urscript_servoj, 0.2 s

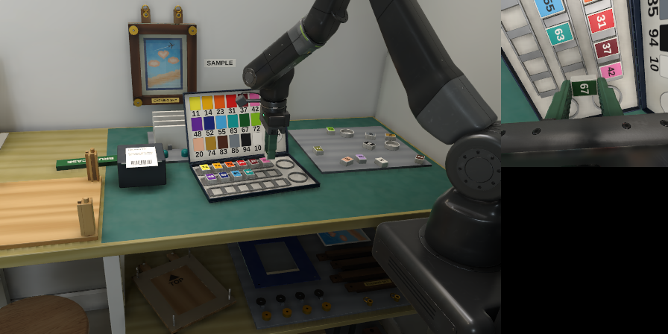R joints -32 53 78 0 49 -53, 565 238 869, 0 0 -100, 100 -8 0, 33. Torso joints 487. Base. Camera -512 598 1382, 86 -25 -45, -25 -97 5
servoj([-0.5571, 0.9251, 1.3569, -0.0026, 0.8627, -0.9337])
rq_move(179)
set_torso([0.487])
set_base([0.000, 0.000, 0.0000])

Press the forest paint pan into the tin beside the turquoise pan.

servoj([-0.6071, 0.9530, 1.3727, 0.0041, 0.8154, -1.0476])
rq_move(252)
set_base([0.000, 0.000, 0.0002])
